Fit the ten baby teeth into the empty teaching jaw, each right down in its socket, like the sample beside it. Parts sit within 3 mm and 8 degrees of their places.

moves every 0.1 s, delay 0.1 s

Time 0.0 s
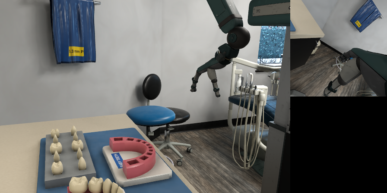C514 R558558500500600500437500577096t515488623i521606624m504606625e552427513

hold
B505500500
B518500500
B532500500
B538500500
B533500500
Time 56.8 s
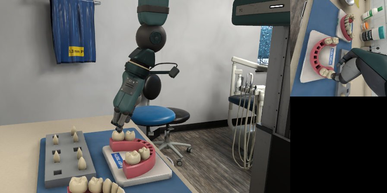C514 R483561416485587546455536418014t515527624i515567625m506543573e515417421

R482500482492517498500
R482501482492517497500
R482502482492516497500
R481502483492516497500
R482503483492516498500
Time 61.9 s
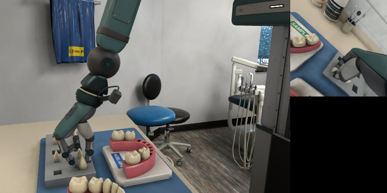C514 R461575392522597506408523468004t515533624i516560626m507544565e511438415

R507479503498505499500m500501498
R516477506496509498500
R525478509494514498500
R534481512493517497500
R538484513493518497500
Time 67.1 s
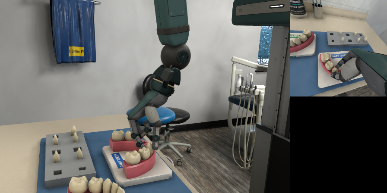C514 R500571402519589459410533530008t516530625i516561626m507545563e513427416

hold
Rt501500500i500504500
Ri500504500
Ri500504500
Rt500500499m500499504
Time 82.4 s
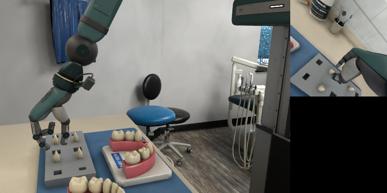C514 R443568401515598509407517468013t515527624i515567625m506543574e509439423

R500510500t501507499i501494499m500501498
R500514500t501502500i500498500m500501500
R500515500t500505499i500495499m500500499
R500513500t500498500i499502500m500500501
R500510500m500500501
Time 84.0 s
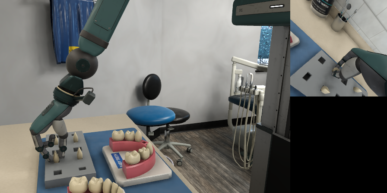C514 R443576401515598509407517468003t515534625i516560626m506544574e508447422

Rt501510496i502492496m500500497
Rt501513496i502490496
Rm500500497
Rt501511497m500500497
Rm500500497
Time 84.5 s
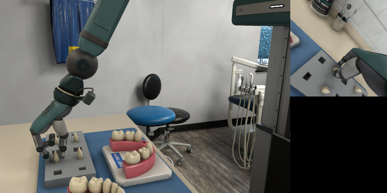C514 R443577401515598509407517468001t515536624i516560625m506544571e508447422

Rm500500497
hold
R500498500m500500497
R500496500
R500493500
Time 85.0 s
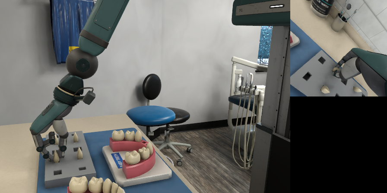C514 R443576401515598509407517468001t515536624i516560625m507544566e508446422

R501488500m500500497
R505479501499502499500
R513472502498504499500
R528470504497506499500
R542474506496509498500
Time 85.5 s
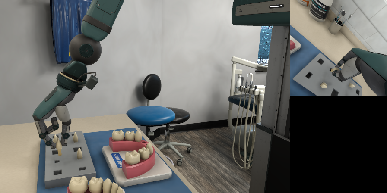C514 R446566401516599506406517471001t515536624i516560625m507544563e509437423

R551479507495510497500
R554484507494511497500
R556489507494510497500
R556492507495510497500
R556494508494510497500
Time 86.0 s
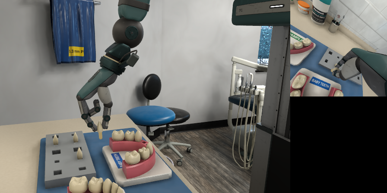C514 R473557404519598493403518487001t515536624i516560625m507544563e514418423

R555496507494511497500
R550499506494510497500
R542502505495509498500
R529505504496507498500
R517506502498505498500
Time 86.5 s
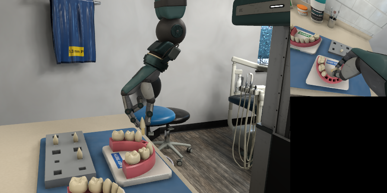C514 R498556407520596480402521502001t515536624i516560625m507544563e518412421

R508504501
R503502500
R500501500500500500500
hold
Rt502511497m500501500
hold
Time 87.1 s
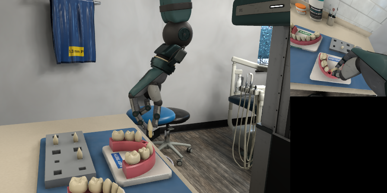C514 R501558407521595478403522505001t515536624i516560625m507544563e517414420

hold
hold
hold
R501503500499501501500
R502507501499502501500
R502512501499501501500
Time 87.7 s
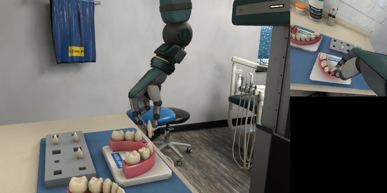C514 R501558407520595478403522505002t516536625i516560625m507545563e517414420

R500515500
R500515500
R500512500
R500509500
R500508500
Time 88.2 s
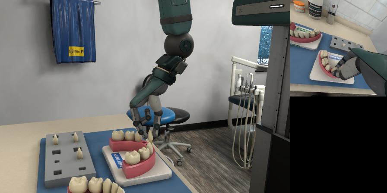C514 R502565407519595477402521506002t516536625i516560625m507545563e514421419

R499507500
R500505500
R501503500
hold
R500500500
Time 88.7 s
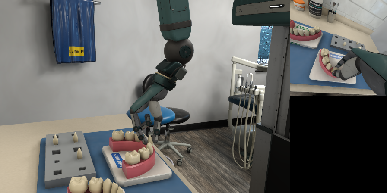C514 R502568407519595477402521506002t516536625i516560625m507545563e513425419

hold
hold
R500501499
R500502498
R500503498
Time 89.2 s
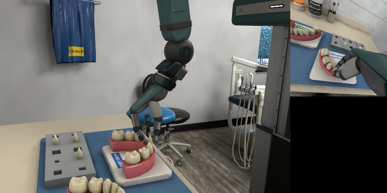C514 R502568407519595477402521506002t516536625i516560625m507545563e513425419

R500504498
R501504498
R501504498
R501504498500500500500
R501504498
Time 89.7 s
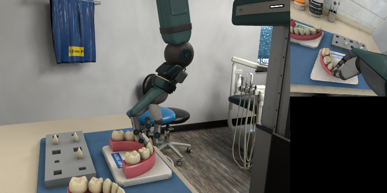C514 R502570406519595477402521506002t516536625i516560625m507545563e513427418

hold
hold
hold
Rt501505498i501495498
Rt500499500i500499500
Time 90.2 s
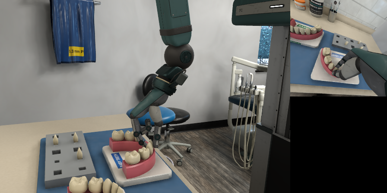C514 R502571406519595476402521506002t516536625i516560625m507545563e513428418

Rt500498500i500502500
Rt500496500i500504500
Rt500496500i500505500
Rt500496500i499503500
Ri499500500m500501503
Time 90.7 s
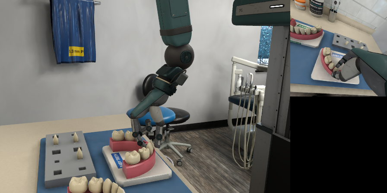C514 R502571406520595476402521506009t516531625i516565626m507545563e513428417

Rm500498507
R500499500m500499505
R500498500t499500500m500497505
R499493500m500499504
R499485500
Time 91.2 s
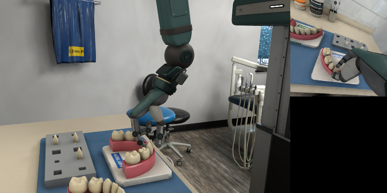C514 R502570406520595476402521506009t515530625i515564626m507542570e513427417

R493478503501499500500
R483473508504495501500m499501502
R470476513507492502500
R459484518508490503500
R453493521509489503500
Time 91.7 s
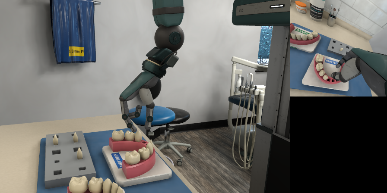C514 R493559410519597484402519499009t515530625i515564626m506543573e515416422

R450499522509489503500
R450503523509490502500
R452506523508490502500
R452509523508490502500
R452511522508489502500
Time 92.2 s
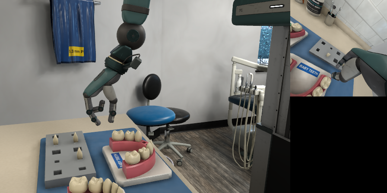C514 R468560421517599503403517484009t515530625i515564626m506543574e512418432

R456513521508490502500
R462514519507490502500
R472513514506492502500
R482511509504494501500
R491508504
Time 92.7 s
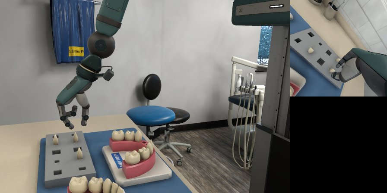C514 R449567431513598517406518470009t515530625i515564626m506543574e507430437

hold
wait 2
R500500500
hold
R500500500500499500500
hold
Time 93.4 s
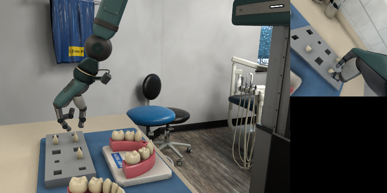C514 R447568432512597519407518469009t515530625i515564626m506543574e507433438

hold
hold
R500505500
R500510500
R500514500
R499515500
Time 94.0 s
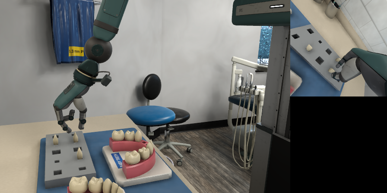C514 R447570432512597519407518468009t515530625i515564626m506543574e506435438

R500513501
R500510501
R500506500
R500504500
hold
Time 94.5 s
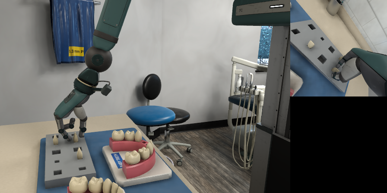C514 R447576432512597519407518468009t515530625i515564626m506543574e506440438

hold
hold
R501500500500499500500t500506500i500495500
hold
R500500500500500500500t500506500i501494500
hold
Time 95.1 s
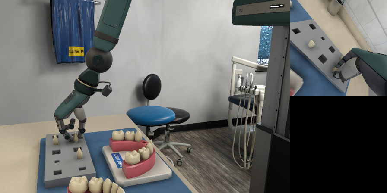C514 R447577432512597519407518467003t515534625i515561626m506543574e506441438

Rt501505498i501495498
Rt501509497i501492497m500500498
Rt501511496i501489496m500500497
hold
Rt501511497m500500497
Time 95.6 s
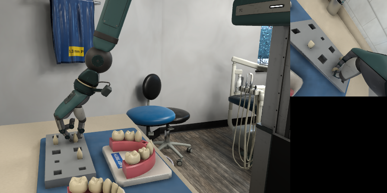C514 R447577432512597519407518468001t515535624i516559625m506544572e506441438

Rm500500497
Rm500500497
hold
R500499500m500500497
R500498500
R500495500m500500497
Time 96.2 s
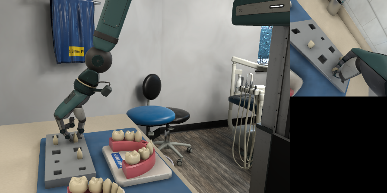C514 R447576432512597519407518468001t515535625i516559625m506544568e506441438

R501491500
R503485499500499500500m500500497
R508477498501497500500
R517472495502495500500
R531473490503492501500
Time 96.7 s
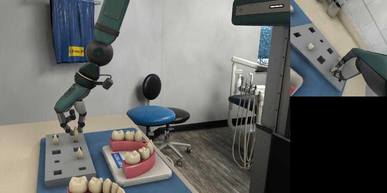C514 R448570431511597520408518466001t515535625i516559625m506544563e507434438

R542477487503490501500
R547480486503490500500
R549484485503490500500
R549487485502490500500
R550490484502490500500
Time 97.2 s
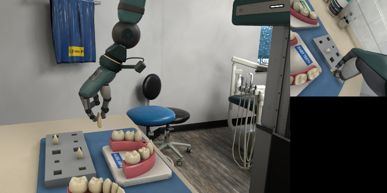C514 R469558425506596526414518452001t515535625i516559625m506544563e512417433

R550492484502489500500
R547496485502489500500
R541500487502490500500
R532504490501492500500
R520508493501494500500
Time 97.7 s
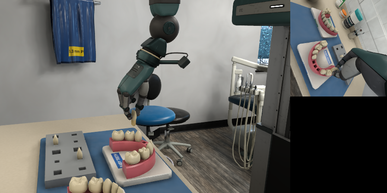C514 R493555418499595530424519438001t515535625i516559625m506544563e517410424

R510508496
R504505498500498500500
hold
hold
hold
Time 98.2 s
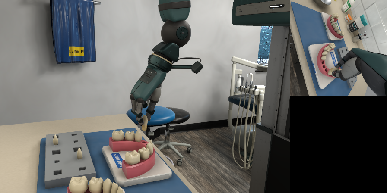C514 R498558416497595531428520433001t515535625i516559625m506544563e517413421

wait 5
R500503500500499500500
R500507501501499500500
R500512501
R500515501
R500514500
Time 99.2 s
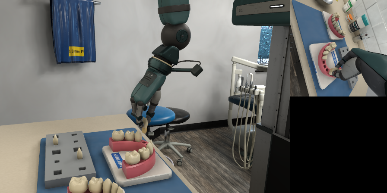C514 R498560417497595532429520433001t515535625i516559625m506544563e516416421

R500512500
R500509500
R500508500
R500507500
R500505500
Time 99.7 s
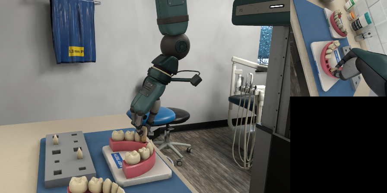C514 R498566417497595532429520433001t515535625i516559625m506544563e514422420

hold
R500501500
hold
hold
R500501500
R500503500
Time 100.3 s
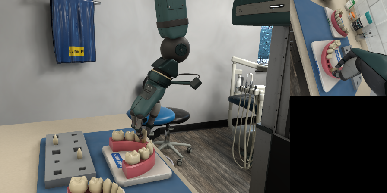C514 R498568417497595532429520433001t515535625i516559625m506544563e513423420

R500504500
R500504501
R500504501
R500504501
R500504501
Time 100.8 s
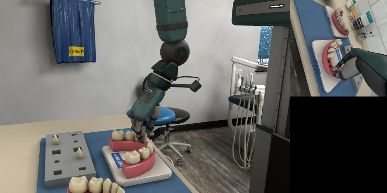C514 R498570417497595532428520433001t515535625i516559625m506544563e512425420

R499503501
hold
hold
hold
Rt501505498i501495498
Rt499500500i500499500
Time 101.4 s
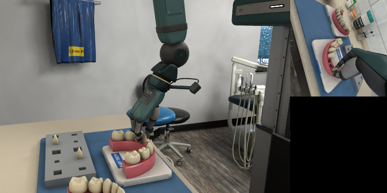C514 R498571417497595532428520433001t515535625i516559625m506544563e512426420

Rt500498500i500502500
Rt500496500i499504500
Rt500496500i499504500
Rt500496500m500500501
Rt500498500i500501500m500500504
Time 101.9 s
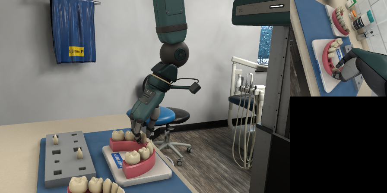C514 R498571417497595532428520433008t515531625i515563626m506544563e512426420

hold
R500499500m500500507
R500498500m500500505
R500494500m500501504
R500487500m500500502
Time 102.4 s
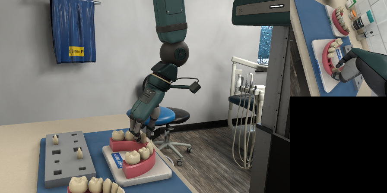C514 R498570417497595532428520433010t515529625i515564626m506544570e512426420

R495479499499502500500m500500502
R485474496498505499500m500500502
R472476493496509498500m500500502
R460485490495512497500m500500502
R454495489494514497500
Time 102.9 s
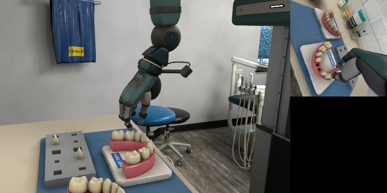C514 R490560415501596528423519439010t515529625i515564626m506544573e515416422

R452502488494514497500
R453507488494514498500
R454511488494513498500
R457514489494513498500
R463515490495511498500
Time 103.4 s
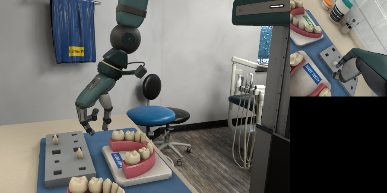C514 R466563408512598517411518457010t515529625i515564626m506544574e513421423

R473514493496509499500
R485511496497506500500
R493507498498504500500
hold
hold
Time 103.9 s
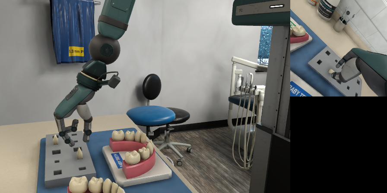C514 R456568405516598509407518468010t515529625i515564626m506544574e510431423

hold
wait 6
R500505501
R500510501
R500514500
R499515500
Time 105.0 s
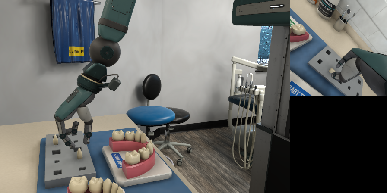C514 R456570406516598509407518468010t515529625i515564626m506544574e509433423

R500514500
R500510500
R500506500
R500503500
hold
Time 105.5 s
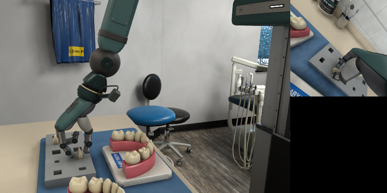C514 R456576405516598509407518468010t515529625i515564626m506544574e508439423

hold
hold
Rt500506500i500495500
hold
Rt500506500i501494500
Ri501494500
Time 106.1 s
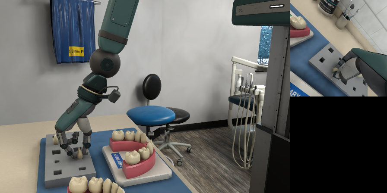C514 R456577406515598509407518468004t515534625i515561626m506544574e508439423

Rt501504499i501496499
Rt501508497i501493497m500500497
Rt501512496i501490496
Rm500500497
Ri502489496m500500497
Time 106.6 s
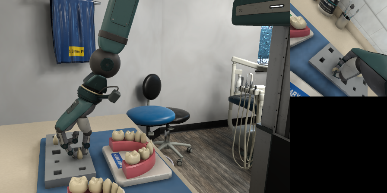C514 R456577406516598509407518468001t515535624i516559626m506544572e508439423

Rm500500497
Rm500500497
hold
R500499500m500500497
R500498500
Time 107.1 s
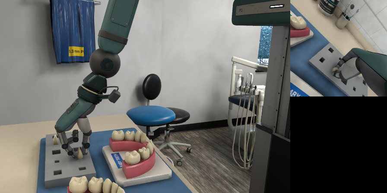C514 R456577406515598509407518468001t515535624i516558625m506544568e508439423

R500495500
R500491500m500500497
R503485500
R510478501499501500500
R522475503498503500500
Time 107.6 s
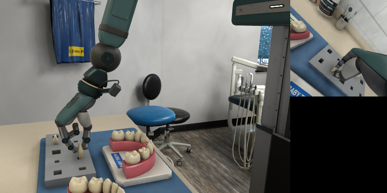C514 R457572405515598509407517468002t515535624i516558625m507544564e509435423

R536475505498504499500
R545479506498504499500
R549482506497504499500
R551485506497504498500
R552486506497504498500
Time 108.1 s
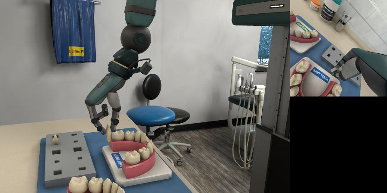C514 R477560408516599503405516474001t515535624i516558625m507544563e514419423

R549489506497504498500
R543493506497504498500
R534498504498503499500
R522502502498502499500
R512504501
